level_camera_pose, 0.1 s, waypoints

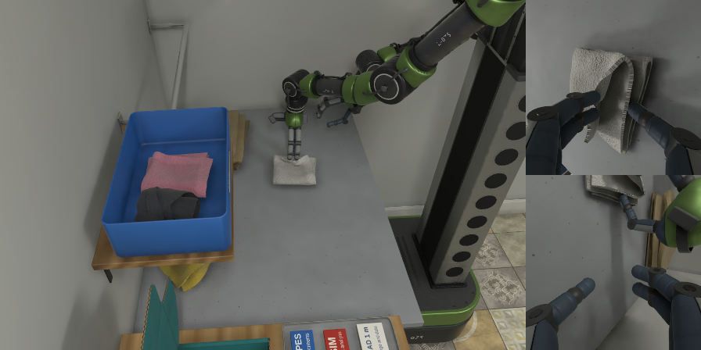R 188 915 1253, -77 64 -3, -64 -77 -3, 43, tips 0 -30 146, 12 30 147, -12 30 147. L 68 960 1119, -6 81 -58, -4 58 82, 33, tips 0 26 146, 12 -24 147, -12 -24 147. Base. Camera 1001, -2 68 73, 100 3 0
R547729563423564497436423497043t500500500i500500500m500500500 L517740530494581442496558582033t500500500i500500500m500500500 B500500500

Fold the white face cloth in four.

R547728563423564497436423497043t500501500 L517736534494587451496549587039t500503500i500497500m500497500
